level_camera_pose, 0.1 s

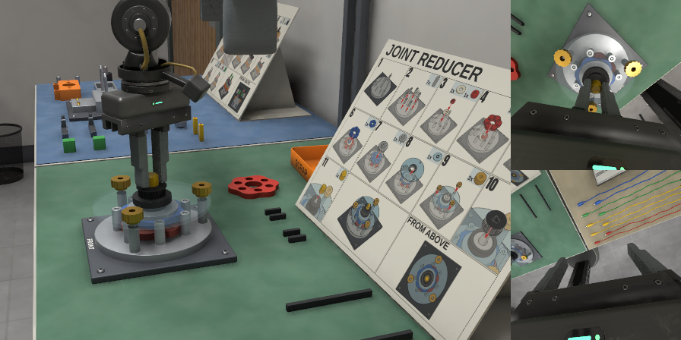R -12 28 308, 0 100 0, 16 0 -99, 110. L -142 296 795, 0 100 0, -72 0 -70, 19. Base. Camera 398, 0 34 94, 100 -1 0
R497507327500600500516500401110 L465574449500600500428500430019 B500500500

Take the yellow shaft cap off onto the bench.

L465572449500600500428500430000
